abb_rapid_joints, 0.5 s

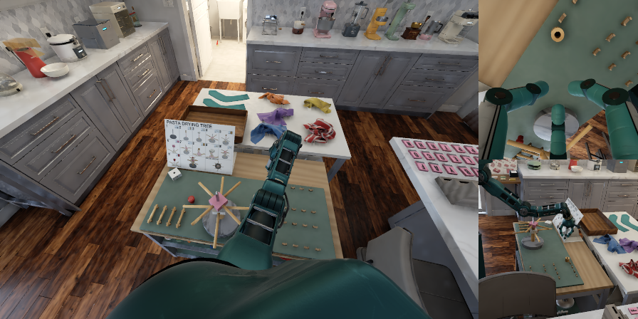R joints 58 46 57 16 -72 156, 405 -476 220, -6 8 -100, -82 56 9, 29, tips 0 -23 153, 20 12 153, -20 11 153. Torso joints 736. Base. Head -35 50. Camera 93 -45 896, 53 -37 -77, -57 -82 0
MoveAbsJ [58.4,46.2,57.3,15.7,-72.4,156.1], vmax, fine, tool0;
g_MoveTo 28.9;
Set_thumb [0.0,-22.7,152.8];
Set_index [20.0,11.5,152.6];
Set_middle [-19.5,11.3,152.7];
Set_torso [736.0];
Set_base [0.0,0.0,0.0];
Set_head [-35.0,50.1];

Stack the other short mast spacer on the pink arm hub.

MoveAbsJ [61.3,48.3,48.8,13.0,-59.1,159.7], vmax, fine, tool0;
g_MoveTo 29.1;
Set_thumb [0.0,-23.2,152.9];
Set_index [19.9,10.9,152.4];
Set_middle [-19.6,10.9,152.8];
